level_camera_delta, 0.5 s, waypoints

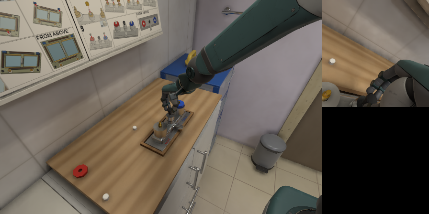R 28 393 502, -1 100 2, -52 -3 86, 16, tips 15 30 124, 24 61 125, 6 62 125. Base. Camera 553, -1 61 80, 100 2 0

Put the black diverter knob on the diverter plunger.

R500506500500502500485t500505499i500497500m500497499 B500500500
